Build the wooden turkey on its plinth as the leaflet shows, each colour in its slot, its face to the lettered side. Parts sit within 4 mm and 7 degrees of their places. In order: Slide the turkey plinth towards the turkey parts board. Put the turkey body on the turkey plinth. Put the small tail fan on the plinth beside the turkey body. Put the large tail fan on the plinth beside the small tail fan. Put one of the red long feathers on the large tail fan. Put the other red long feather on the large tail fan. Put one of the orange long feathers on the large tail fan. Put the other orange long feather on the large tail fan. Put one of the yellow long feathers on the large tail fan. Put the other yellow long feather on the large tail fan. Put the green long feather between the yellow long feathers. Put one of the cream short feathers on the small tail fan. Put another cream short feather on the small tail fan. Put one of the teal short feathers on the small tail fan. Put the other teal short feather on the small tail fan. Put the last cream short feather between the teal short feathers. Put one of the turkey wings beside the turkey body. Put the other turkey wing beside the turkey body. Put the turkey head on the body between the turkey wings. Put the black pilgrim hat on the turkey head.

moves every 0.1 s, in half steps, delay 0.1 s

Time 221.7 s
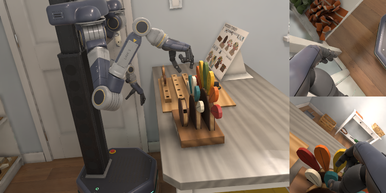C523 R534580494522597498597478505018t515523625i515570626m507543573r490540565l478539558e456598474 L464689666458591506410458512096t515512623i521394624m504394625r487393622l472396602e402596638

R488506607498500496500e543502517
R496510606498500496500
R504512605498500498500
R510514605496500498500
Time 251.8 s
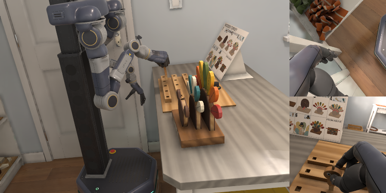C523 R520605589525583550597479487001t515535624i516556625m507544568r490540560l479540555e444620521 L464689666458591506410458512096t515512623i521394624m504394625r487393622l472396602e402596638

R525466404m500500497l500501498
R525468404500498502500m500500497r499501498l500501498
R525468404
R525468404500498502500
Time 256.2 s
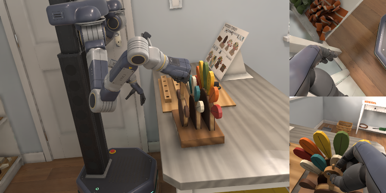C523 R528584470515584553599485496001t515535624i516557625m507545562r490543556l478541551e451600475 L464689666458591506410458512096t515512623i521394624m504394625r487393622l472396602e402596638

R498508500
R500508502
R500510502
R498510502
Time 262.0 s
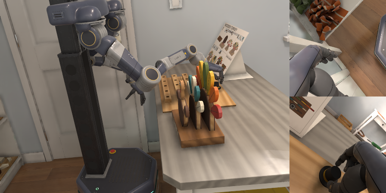C523 R585630567516599500599485505022t516520625i515571626m506544574r490540566l478539559e496595509 L464689666458591506410458512096t515512623i521394624m504394625r487393622l472396602e402596638

R498500500t499504500i500493500
Rt500501500i500496499
Rt501505499i501493498m500500499
Rt501510498i501490497m500500497r500500497l501500498
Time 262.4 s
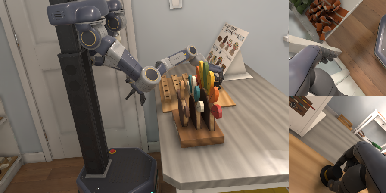C523 R585631567516599500599484505017t515522625i515565626m506544574r490540566l478539559e496595509 L464689666458591506410458512096t515512623i521394624m504394625r487393622l472396602e402596638

Rt501513497i501488496
R498488498m500500497r500500497l501500497
R496470496t501514497i502487496m500500497r500500497
R489446483i502488497m500500497r500500497l501500498e505486480
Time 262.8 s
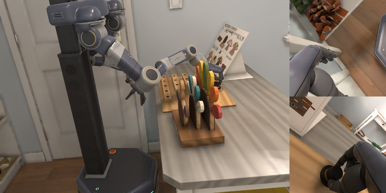C523 R585630567515599500599485505016t515523624i515564625m506544571r490540563l479539557e496595509 L464689666458591506410458512096t515512623i521394624m504394625r487393622l472396602e402596638

R477428462t501513497m500500497r500500497l500500498e499486464
R468420446500500502500e493490457
R462420437t501513497m500500497r500501497l500500498e489494455
R459422433e485492455
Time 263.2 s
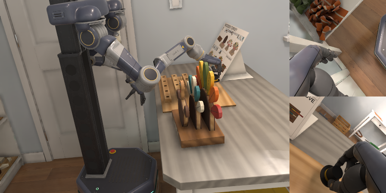C523 R581616560516599500599484504016t515523624i515564626m506544568r490540560l479539554e495593503 L464689666458591506410458512096t515512623i521394624m504394625r487393622l472396602e402595638

R457424431500500502500m500500497l500501498e485490455
R455426429500500504500m500500497r499501498
R455430427
R453432426
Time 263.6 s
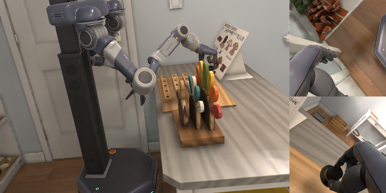C523 R572599545514599500599486504016t515523624i515564626m506544564r490541557l479540552e492591493 L464689666458591506410458512096t515512623i521394624m504394625r487393622l472396602e402596638

R451434424500500502500m500501499r500502499l500501499
R451436422500500504500e481478455
R452440420e479476454
R450442418e475480456
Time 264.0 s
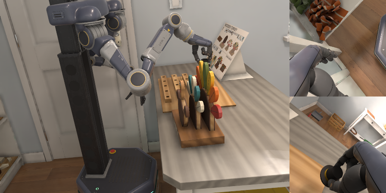C523 R561585528513599500599487504016t515524624i515564626m506545562r490543556l478541551e487588483 L464689666458591506410458512096t515512623i521394624m504394625r487393622l472396602e402596638

R450444418500500502500
R450446418500500504500
R450450416
R448456414e455472451
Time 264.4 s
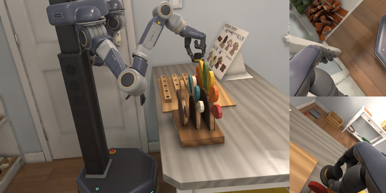C523 R550573510512599500599488504016t515524624i515564626m506545562r490543556l478541551e481584474 L464689666458591506410458512096t515512623i521394624m504394625r487393622l472396602e402596638

R448462410500500502500e433460435
R447472408e420462438
R447486408500500502500e411474451
R450504410e418498472
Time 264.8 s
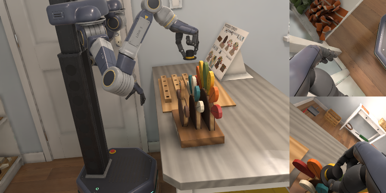C523 R539565491511599500599489504016t515524624i515564626m506545562r490543556l478541551e468577462 L464689666458591506410458512096t515512623i521394624m504394625r487393622l472396602e402596638

R454522416500500502500e430522493
R464536437
R482540469
R495532492
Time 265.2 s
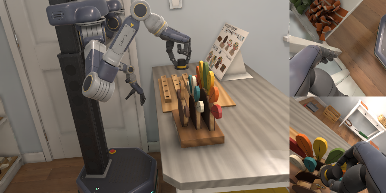C523 R529569473510600500599490504016t515524624i515564626m506545562r490543556l478541551e452581460 L464689666458591506410458512096t515512623i521394624m504394625r487393622l472396602e402596638

R498514500
hold
hold
hold
R498502504500500498500
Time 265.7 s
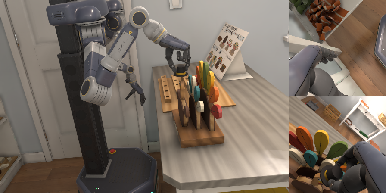C523 R529574471509600500599491504016t515524624i515564626m506545562r490543556l478541551e450584461 L464689666458591506410458512096t515512623i521394624m504394625r487393622l472396602e402596638

R500506506498500496500
R500508504498500496500
R498508502
R498510502500500498500
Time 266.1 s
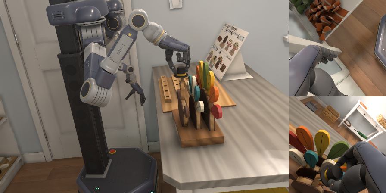C523 R529575472512599499599488505016t515524624i515564626m506545562r490543556l478541551e449586463 L464689666458591506410458512096t515512623i521394624m504394625r487393622l472396602e402596638

R498508502
R498508502
R498508502
R500508502
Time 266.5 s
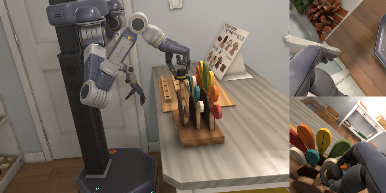C523 R529578472512599499599488504016t515524624i515564626m506545562r490543556l478541551e448588464 L464689666458591506410458512096t515512623i521394624m504394625r487393622l472396602e402596638

R500508500
R498508500
R498508502
hold
